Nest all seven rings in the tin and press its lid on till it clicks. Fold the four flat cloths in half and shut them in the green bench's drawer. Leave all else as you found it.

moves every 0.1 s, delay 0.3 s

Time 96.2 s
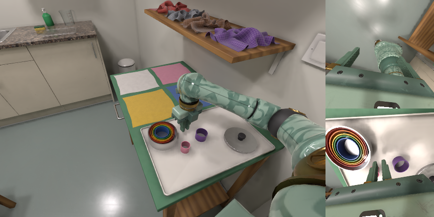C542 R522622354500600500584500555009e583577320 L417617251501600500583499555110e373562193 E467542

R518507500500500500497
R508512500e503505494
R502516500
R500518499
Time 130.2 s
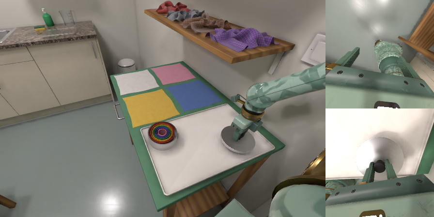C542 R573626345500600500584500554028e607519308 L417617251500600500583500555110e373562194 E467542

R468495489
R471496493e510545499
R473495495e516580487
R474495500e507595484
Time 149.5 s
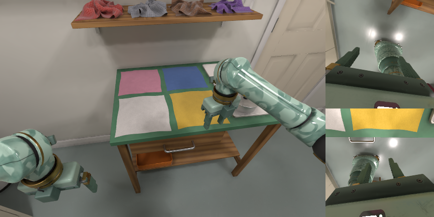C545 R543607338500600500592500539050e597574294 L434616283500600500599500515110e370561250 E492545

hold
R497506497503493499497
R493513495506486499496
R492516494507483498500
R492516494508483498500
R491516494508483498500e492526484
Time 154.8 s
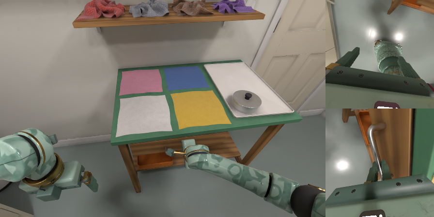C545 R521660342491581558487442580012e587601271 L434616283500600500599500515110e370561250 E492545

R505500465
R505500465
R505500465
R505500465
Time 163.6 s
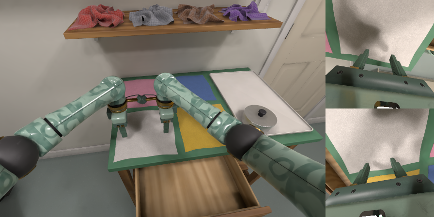C545 R499629354500600500485500599060e549580301 L456630348500600500515500401060e418573286 E492545

R500504499 L500505499
R500505499 L501505500
R500505500 L501504500
L500503500
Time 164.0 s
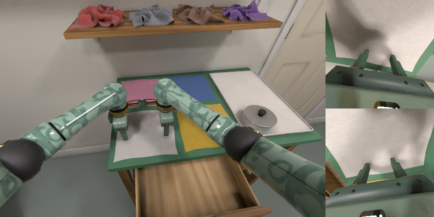C545 R499634354500600500484500599060e548582301 L456635348500600500515500401060e420575286 E492545

R500503500
hold
hold
R500503500500500500492 L500503500501499500490
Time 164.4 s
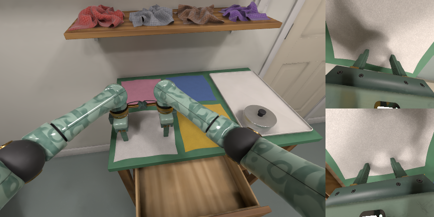C545 R499635355500600500484500599059e548582301 L456637348500600500515500401060e421575286 E492545

L500503500501499500490
L500503500500500500497
hold
hold
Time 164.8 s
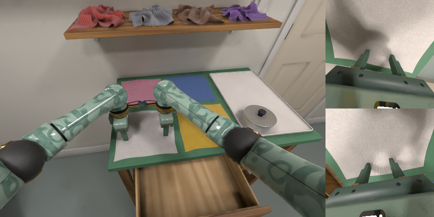C545 R499635355500600501484499599052e548582301 L456637348500600500516500401051e420575286 E492545

hold
R500503500499500500494 L500503500501500500493
hold
hold
L499503502500500500500
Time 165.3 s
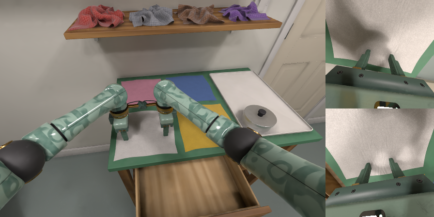C545 R499635355500600501484499599052e548582301 L456637348500600500516500401053e421575286 E492545

hold
R500503499500500500493 L499503501501500500493
hold
hold
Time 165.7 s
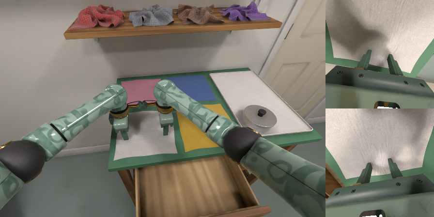C545 R499635355500600500484500599046e548582301 L456637348500600499516499401046e420575286 E492545

hold
hold
R501503500499500500493 L499503501500500500494
hold
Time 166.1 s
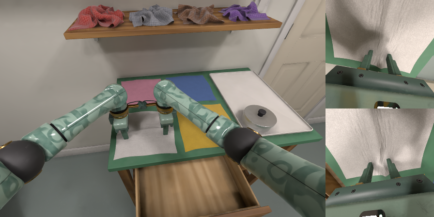C545 R498635355500600501484499599040e548582301 L456637348500600500516500401040e420575286 E492545

hold
L499503500
hold
hold
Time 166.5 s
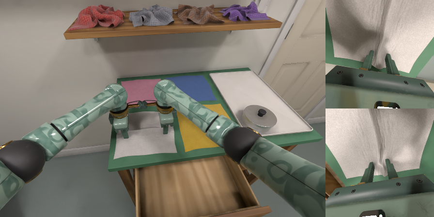C545 R499635355500600500484500599033e548582301 L456637348500600500516500401034e421575286 E492545

R501503500500500500494 L499503500500500500492
hold
R501503500500501500494
hold
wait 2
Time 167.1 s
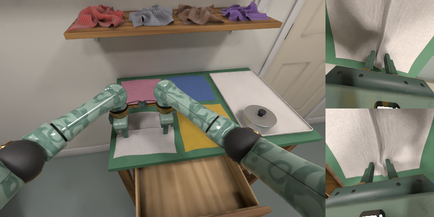C545 R499635355500600501484499599033e548582301 L456637348500600500516500401027e420575286 E492545

R500503500500500500490 L500503500500500500492
R500503500500500500490
R501503500499500500503
hold
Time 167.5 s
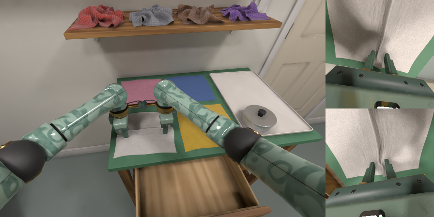C545 R499635355500600501485499599025e548582301 L456637348500600500516500401027e420575286 E492545

R500503500500500500500
hold
hold
R500500501 L500500501
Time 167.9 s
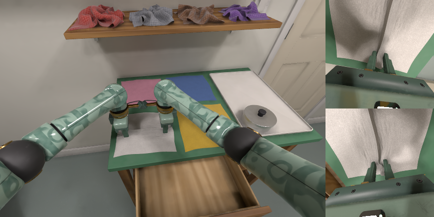C545 R499635355500600500484500599021e548582301 L456637348500600500516500401020e421575286 E492545

hold
L500500500500500500503
hold
hold
R500502499 L500502500
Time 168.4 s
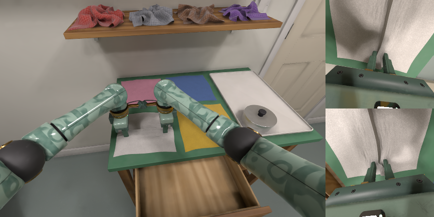C545 R499635354500600500484500599022e548582301 L456636348500600500516500401019e421575286 E492545

R500504499500500500490 L500504500500500500490
R500504498500500500490 L500504501500500500490
R500504497500500500491 L499504502500500500491
R501504497 L499504503
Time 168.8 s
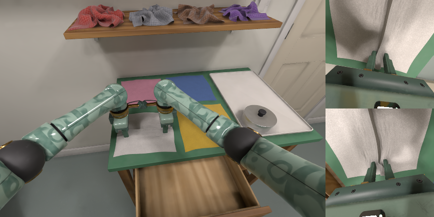C545 R499635355500600500484500599022e548582301 L456637348500600500516500401022e421575286 E492545

R501504496499500500495 L499504504500500500495
R501504496 L498504505500500500495
R501504497 L498505505
R501504497
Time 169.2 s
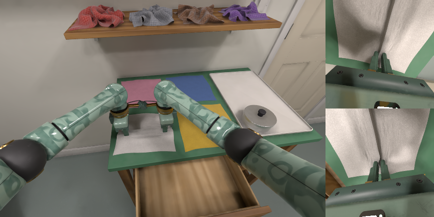C545 R499635354500600501484499599002e548583301 L456636349500600499515499401007e421575287 E492545

hold
hold
hold
R500499499 L499499500
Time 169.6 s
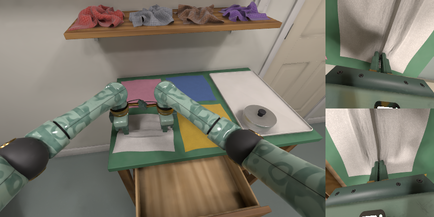C545 R499635353500600501484499599002e549583300 L456636350501600499515499401007e423574287 E492545

R500493500 L500493499
R500486502 L501489498
R500483503 L501485496
R499483503 L500483495
R499483503 L501483496
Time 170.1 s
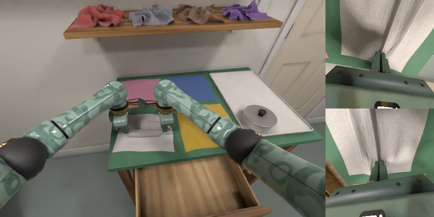C545 R499633353500600500484500599002e549583300 L456634349500600499515499401003e422574286 E492545

R500482501 L501482497
R501480499 L500480497
R500479497 L500479496
R500478496 L500478497
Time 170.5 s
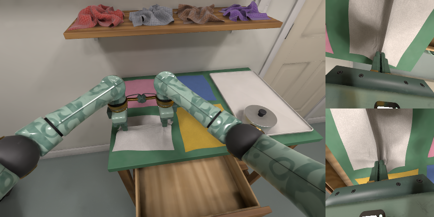C545 R498626354500600500484500599002e549580302 L457627348500600500515500401002e419572287 E492545

R500478497 L500479497
R501479497 L501479496
R502481492 L501480492
R502482487 L502482488
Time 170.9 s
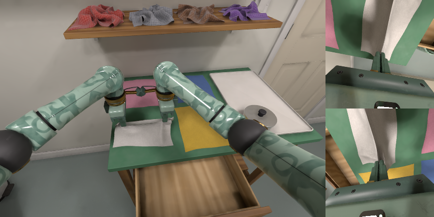C545 R498617353500600500484500599002e550578303 L457618347500600500515500401002e416568288 E492545

R502482485 L502483485
R502484486e515487507 L502484486
R501490491e511488506 L501490491
hold
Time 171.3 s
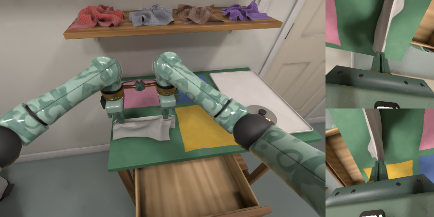C545 R499608349500600501484499599002e553575305 L457610343500600500516500401002e412565288 E492545

hold
hold
hold
hold
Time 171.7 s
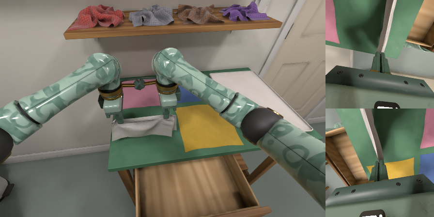C545 R500605347500600500484500599002e558571307 L458607340500600500516500401002e409562288 E492545

hold
hold
hold
hold
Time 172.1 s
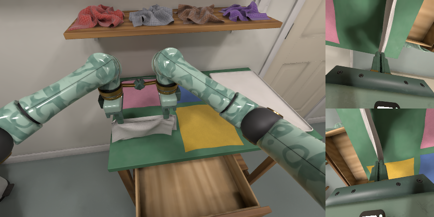C545 R500605347500600500484500599002e558571307 L458607340500600499516499401002e409562288 E492545

hold
hold
hold
hold
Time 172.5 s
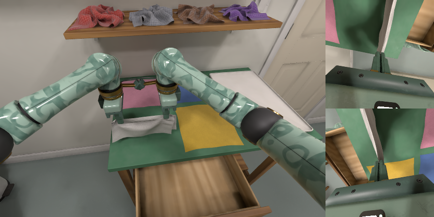C545 R500605347500600500484500599002e558571307 L458607340500600499516499401002e409562288 E492545

hold
hold
hold
hold
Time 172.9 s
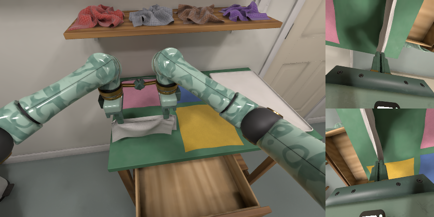C545 R500605347500600500484500599002e558571307 L458607340500600499516499401002e409562288 E492545

hold
hold
hold
hold
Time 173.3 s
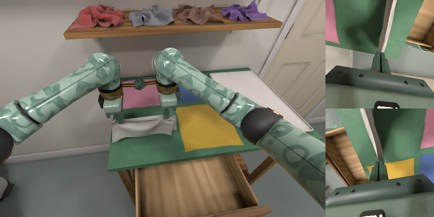C545 R500605347500600500484500599002e558571307 L458607340500600499516499401002e409562288 E492545

R508499490 L508499490
R515499480 L515499480
R519499475e533495499 L519499475
R520499474 L519499475
R522500476 L521500477
R525501477 L524501478
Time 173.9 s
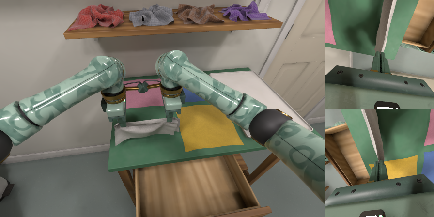C545 R504605342500600501484499599002e563572307 L462607335500600500516500401002e409562287 E492545

R527501477 L527501478
R527501478 L527500478
R527501477 L527500478e514502505
R526501478 L526501479e515503504
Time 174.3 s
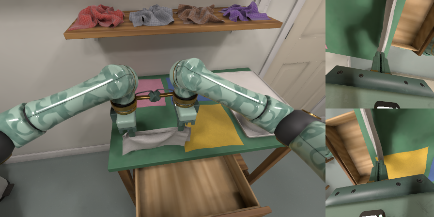C545 R514605332499600501484499599002e577570305 L472607325500600500516500401002e410562288 E492545

R522505481 L521506482
R517510485 L516510485
R514512487 L514513486
R512513488499500499500e511511487 L512513488
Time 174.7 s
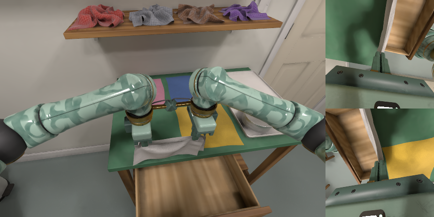C545 R525606323499600501484499599002e590570300 L483608316500600500516500401002e416563290 E492545

R508518491 L508517492
R503523496 L503522496
R501525498 L500525499
R500525498 L499526499
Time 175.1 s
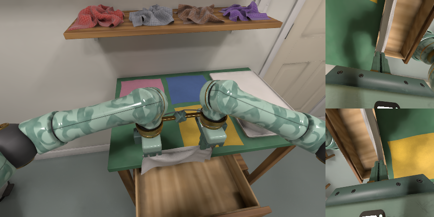C545 R530612318500600500485500599002e597573294 L489613311500600500516500401002e420566290 E492545

R500525498 L500525498e502521489
R500525498 L500525498
R501525498e496519485 L500525499
R500524498 L500524499
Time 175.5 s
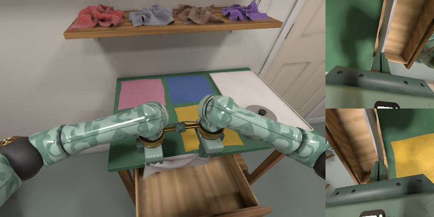C545 R531623317500600499484501599002e597581289 L489624310500600499515499401002e421573287 E492545

R500521497 L501520497
R501515495 L501515495
R501513494 L501514494
R501514493 L501514493
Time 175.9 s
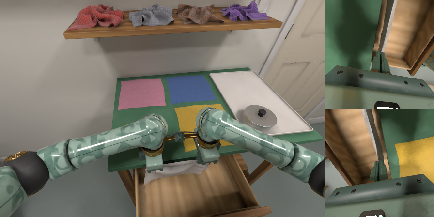C545 R531634316500600499484501599002e595588283 L489635310500600499515499401002e423581282 E492545

R502516489 L502516488
R502518485501500500500 L502518485
R502519483 L503519483
R503520482 L502520483
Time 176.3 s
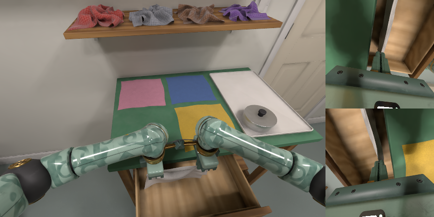C545 R531641313500600499485501599002e595591279 L490642307500600499515499401002e423585280 E492545

R503519482 L502520482
R503518483 L503518483
R503518482 L503518483
R503518482 L503518483
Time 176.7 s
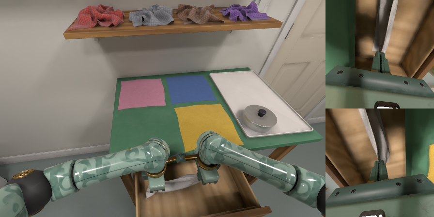C545 R533649306500600500485500599002e597595273 L491651300500600500515500401002e423590276 E492545

R502515484e502506485 L502515484
R502511487 L502512486
R501509488 L502510488
R502510488 L502509488
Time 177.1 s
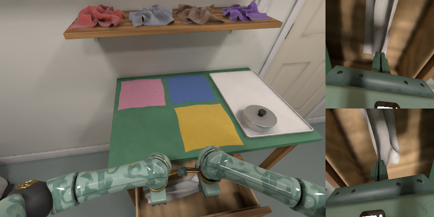C545 R534657299500600500485500599002e599597267 L492658292500600499515499401002e424594271 E492545

R502510487 L501509488
R502508488 L501509488
R501505492 L501505493
hold
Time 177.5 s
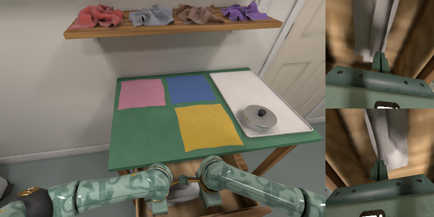C545 R535662294500600500485500599002e600599262 L493663287500600499515500401002e424597268 E492545

L500500500
hold
L500500499500499500500
hold
L500500498
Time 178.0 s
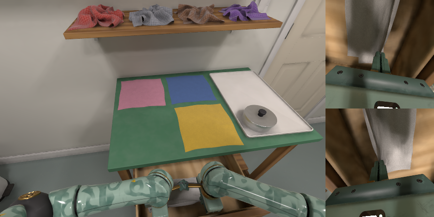C545 R535663291500600500485500599002e600599260 L493665285500600500515500401002e425599266 E492545

L501500495
R500500499 L501500492
L502500492
L502500492
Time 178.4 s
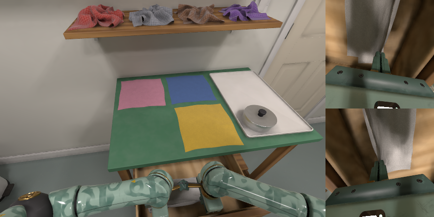C545 R535663291500600500485500599002e600599260 L493665284500600500516500401002e425599266 E492545

R500500499 L502500492
L501500494
R500500499
L500499499
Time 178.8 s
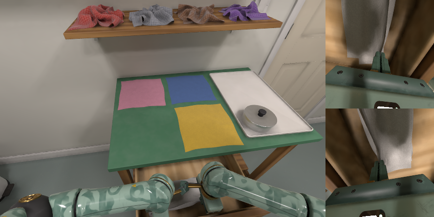C545 R535664291500600500485500599002e600599260 L494665281500600500516500401002e425600265 E492545

hold
hold
hold
R501500497500500500512 L500501499500500500512
R501501494 L500501497
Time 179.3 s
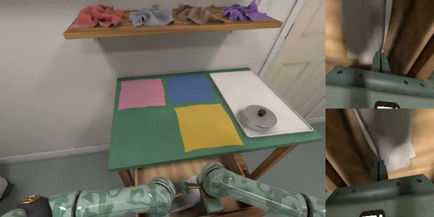C545 R535664291500600500485500599002e600599259 L494665279500600500516500401002e425600264 E492545

R502500491 L501500496
R502499489 L501500495
R502499487 L501500495
R501498487 L500498495
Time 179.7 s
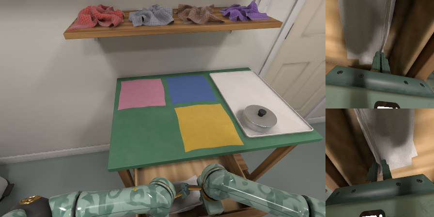C545 R535664289500600500485500599014e601599259 L494665279500600500516500401002e425600264 E492545

R501490492 L500489496
R501482497 L500481498
R500477500 L500476500
R499477501 L499476502
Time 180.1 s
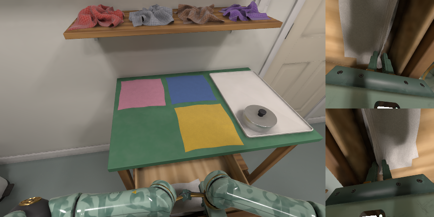C545 R536663284500600500485500599014e603598256 L495665277500600500516500401014e425601264 E492545

R498479509 L498479509
R497483517 L498483517
R497485521 L497486522
R497486520 L497487521
